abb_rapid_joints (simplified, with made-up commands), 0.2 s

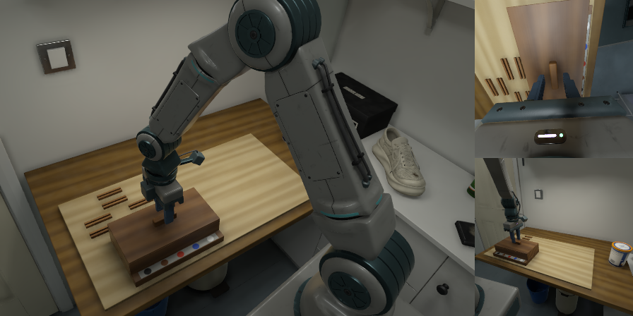R joints -7 32 7 118 -8 30 116, 491 95 112, 0 0 -100, -99 11 0, 36. Torso joints 566. Base. Camera -8 389 787, 52 -55 -65, -67 -74 9
MoveAbsJ [-6.7,32.0,6.9,118.1,-7.5,30.2,115.7], v10, fine, tool0;
g_MoveTo 35.5;
Set_torso [565.9];
Set_base [0.0,0.0,0.0];

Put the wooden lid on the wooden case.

MoveAbsJ [-6.2,26.7,7.6,117.4,-6.0,36.1,114.3], v300, fine, tool0;
g_MoveTo 59.8;
